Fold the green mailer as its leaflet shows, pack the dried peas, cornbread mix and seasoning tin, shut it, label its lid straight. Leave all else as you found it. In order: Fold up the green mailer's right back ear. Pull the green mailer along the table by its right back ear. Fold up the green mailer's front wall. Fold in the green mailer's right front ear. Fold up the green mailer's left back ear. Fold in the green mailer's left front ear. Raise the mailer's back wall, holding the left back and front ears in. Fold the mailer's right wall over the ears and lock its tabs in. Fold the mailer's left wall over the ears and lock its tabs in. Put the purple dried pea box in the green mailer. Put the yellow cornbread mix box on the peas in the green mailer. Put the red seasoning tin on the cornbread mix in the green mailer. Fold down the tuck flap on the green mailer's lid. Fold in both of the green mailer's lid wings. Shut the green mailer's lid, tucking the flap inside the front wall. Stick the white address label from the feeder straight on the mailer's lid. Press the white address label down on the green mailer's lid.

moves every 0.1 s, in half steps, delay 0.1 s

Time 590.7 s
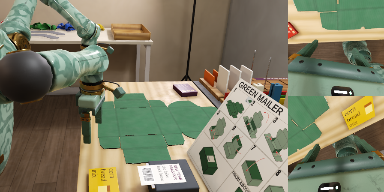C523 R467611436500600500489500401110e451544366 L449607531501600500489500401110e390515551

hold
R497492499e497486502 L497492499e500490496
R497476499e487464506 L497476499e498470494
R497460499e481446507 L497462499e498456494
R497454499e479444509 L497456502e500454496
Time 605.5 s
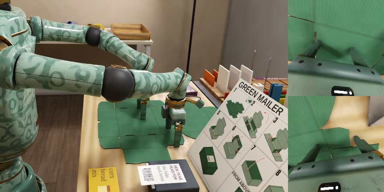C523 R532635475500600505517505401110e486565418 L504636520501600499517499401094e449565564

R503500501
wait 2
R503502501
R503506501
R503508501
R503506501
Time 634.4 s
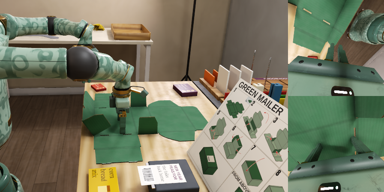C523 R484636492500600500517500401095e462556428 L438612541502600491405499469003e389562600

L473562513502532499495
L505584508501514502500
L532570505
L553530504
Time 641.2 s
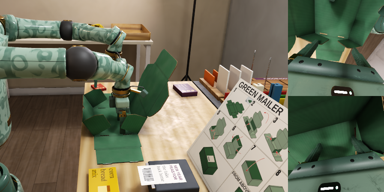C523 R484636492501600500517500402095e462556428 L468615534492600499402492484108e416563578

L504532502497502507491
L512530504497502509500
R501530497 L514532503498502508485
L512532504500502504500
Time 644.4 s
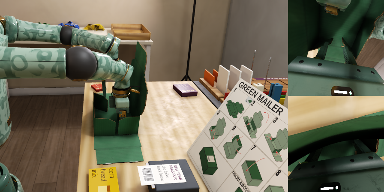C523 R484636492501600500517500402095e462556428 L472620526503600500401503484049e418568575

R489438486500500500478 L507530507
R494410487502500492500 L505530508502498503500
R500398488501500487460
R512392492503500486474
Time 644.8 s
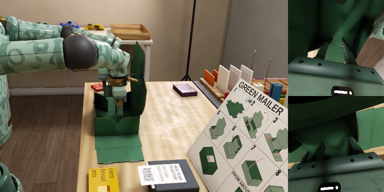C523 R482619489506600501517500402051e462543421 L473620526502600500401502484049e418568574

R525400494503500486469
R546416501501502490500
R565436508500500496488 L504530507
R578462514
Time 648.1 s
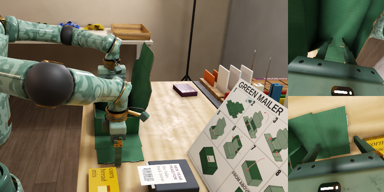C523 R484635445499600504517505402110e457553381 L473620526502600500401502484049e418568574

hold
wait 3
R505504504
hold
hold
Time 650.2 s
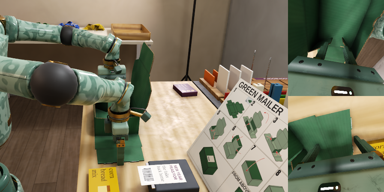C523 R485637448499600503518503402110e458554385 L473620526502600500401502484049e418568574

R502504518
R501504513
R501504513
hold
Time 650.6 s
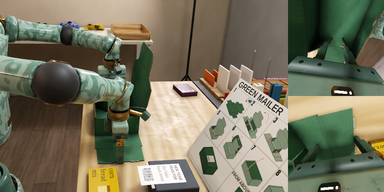C523 R485637449499600502518503402110e459554387 L473620526502600500401502484049e418568574

hold
R502498506503500501500
R502494511506498501500
R500488512511498502500
R500484507517500504500
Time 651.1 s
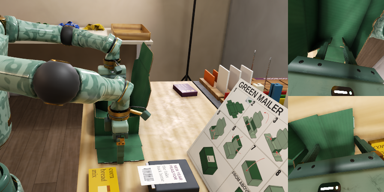C523 R485636450499600504519504402110e458554385 L473620526502600500401502484049e418568574

R500476504524500504500
R502470506529500505500
R500466507528500506500
R499466510519500504500 L502528503
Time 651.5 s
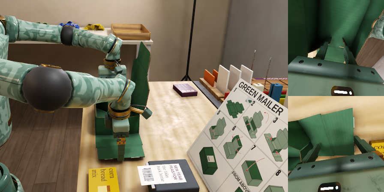C523 R485630450496598522518522404110e454555376 L473620526501600500401501484050e418568574

R498474516506500501500
R497480521493500500500
R497486525484500498500
R498490527479500497500
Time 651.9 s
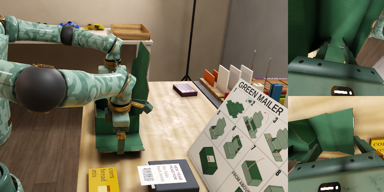C523 R485624452496598521518522404110e456551379 L473620526501600500401501484050e418568574

R498494527477500498500
R500494522479502497500
R499492520486500497500
R499490517494500499500
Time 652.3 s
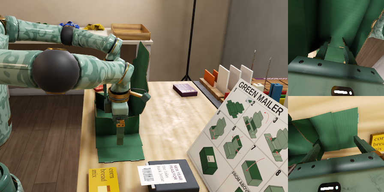C523 R484622457499600506518506402110e460546390 L473620526501600500401501484050e418568574

R500496512
hold
hold
hold
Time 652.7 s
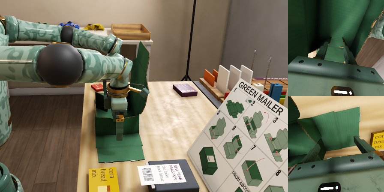C523 R483621459499600505518505402110e460546391 L473620526501600500401501484050e418568574

hold
hold
R502502499
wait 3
R509492466
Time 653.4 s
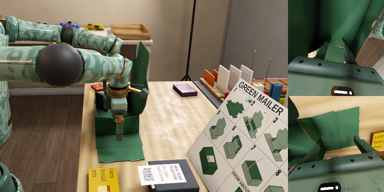C523 R483621459499600505518505402110e460546391 L473620526501600500401501484050e418568574

R514486434
R514504436
R510528460
R506550484
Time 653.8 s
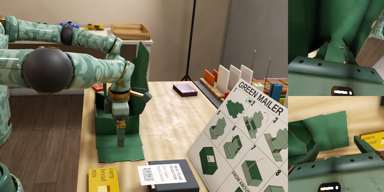C523 R486622447499600505518505402110e456547381 L473620526501600500401501484050e418568574

R503562498
R502558503
R500544504
R502524503
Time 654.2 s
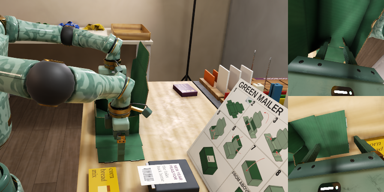C523 R486634446499600505518505402110e457553382 L473620526501600500401501484050e418568574

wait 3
R503502501
hold
R503504505
R505508511
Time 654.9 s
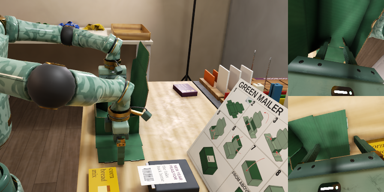C523 R486635447499600505518505402110e457554383 L473620526501600500401501484050e418568574

R504508509
R502506503
R501506502
R502506503
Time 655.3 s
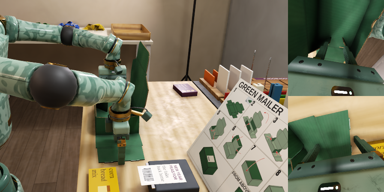C523 R486636448499600505518505402110e458555384 L473620526501600500401501484049e418568574

R503506508
R500506512
R499506517500500500500
R499506520
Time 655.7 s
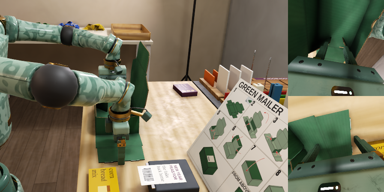C523 R486637449500600504518504402110e459555386 L473620526501600500401501484050e418568574

R500504519
R501504516
R500504514
hold
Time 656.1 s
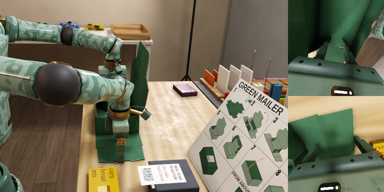C523 R486637450500600503518503402110e459555387 L473620526501600500401501484050e418568574

hold
R503498508503500501500
R500492512506500501500
R499486513511500502500
R499482513517498504500
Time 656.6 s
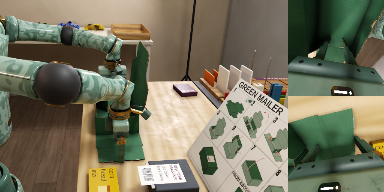C523 R486636451499600504518504402110e459554386 L473620526501600500401501484050e418568574

R500476512525500505500
R500470512532500505500
R499466513529500505500
R498466516521500503500
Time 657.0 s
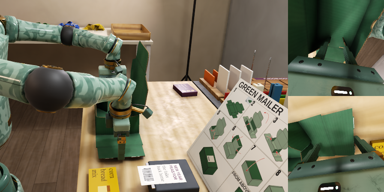C523 R486630451496598521517521404110e455555377 L473620526501600500401501484050e418568574

R499472520508500502500
R496480524496500500500
R497488528486500500500
R496492531479498497500 L502528503
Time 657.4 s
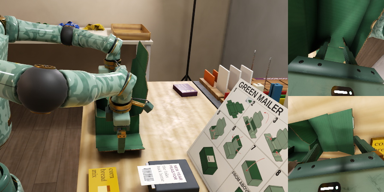C523 R485624453497598521517521404110e456552380 L473620526501600500401501484050e418568574

R496494531481498496500
R496498531484500498500
R498498530493500500500
R497496528500498500500
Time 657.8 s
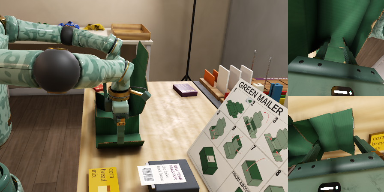C523 R484622457499600503517503402110e460546391 L473620526501600500401501484050e418568574

R497500521
hold
hold
hold
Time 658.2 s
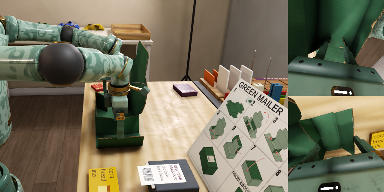C523 R484620459500600502518502402110e460546392 L473620526501600500401501484050e418568574

R502486499
R505468485
R509474463
R510492449501500502470
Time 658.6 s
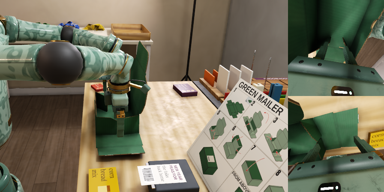C523 R485616457500600504518504402110e459544387 L473620526501600500401501484050e418568574

R512502445
R512504445500500500460
R512512445501502502470
R511522447503500501470
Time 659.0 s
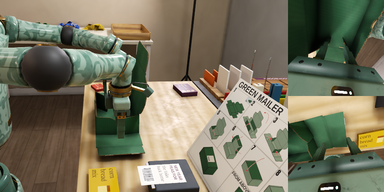C523 R487616444500600505518505402049e454545377 L473620526501600500401501484050e418568574

R511528447503500501500
R512532452503500501475
R508562471
R503586493
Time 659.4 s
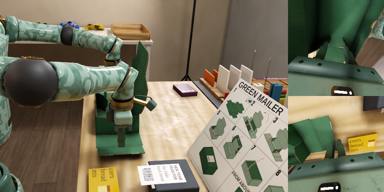C523 R489623434499600507518507402000e451551371 L473620526501600500401501484050e418568574

R500558514
R499512524e512498518
R497484525
R499474524503500501500
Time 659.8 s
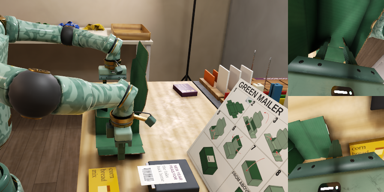C523 R488632436499600507518507402000e453553374 L473620526501600500401501484050e418568574

R498474527
R496476531
R497482535504500502500
R497486535507500503500
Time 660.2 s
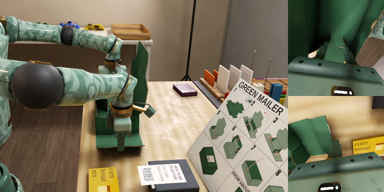C523 R487625440499600508518508402000e454550375 L473620526501600500401501484050e418568574

R497482535508500502500
R497476533
R498468527506500501500
R498468527506500501500
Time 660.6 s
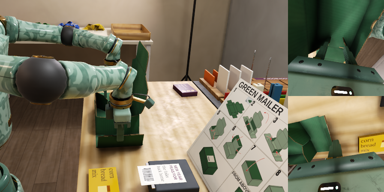C523 R486620446498599511518512402000e455548377 L473620526501600500401501484050e418568574

R498470530508500502500
R496470534508500502500
R496470538508500502500
R497470543510500501500
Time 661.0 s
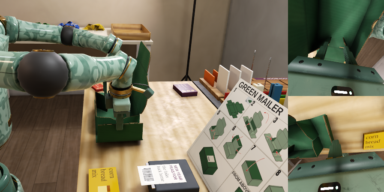C523 R485613452497599517518517403000e456545380 L473620527502600500401502484050e418568574

R495474544510500501500
R495478544510500501500
R496484541509500503500
R497490535509500503515
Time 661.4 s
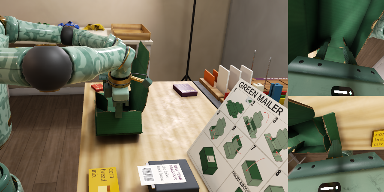C523 R484608462496597524518524405000e457544383 L473621527501600500401501484050e418568574

R497498540511500502500
R494506547514500503531
R494516547514500503500
R495524544513500501530
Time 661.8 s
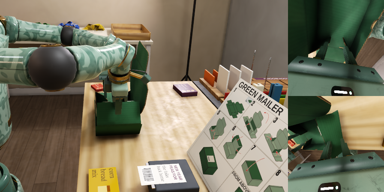C523 R482607470494594532517533407040e458547386 L473621526501600500401501484050e418568574

R496528538
R498530530503500501500
R499520517
hold
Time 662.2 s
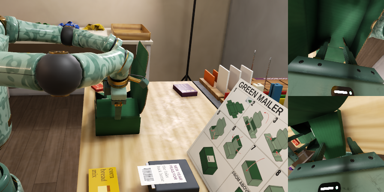C523 R481613478494593537516538409070e460551390 L473621526501600500401501484050e418568574

hold
R500522512504502495500
R500542522503504486492e502512506 L502526503
R499548520483506478500e510488541 L502518503
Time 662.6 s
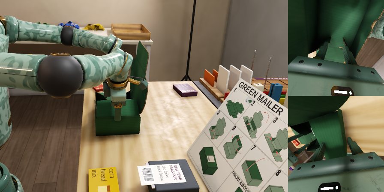C523 R480616479497592539516539409068e460552390 L473621526501600500401501484050e418568574

R500544514463508469492 L502510503
R503542505460506464500 L502504503500500500500
R505540497466504462493 L503498501
R506536491476504463500 L502498499
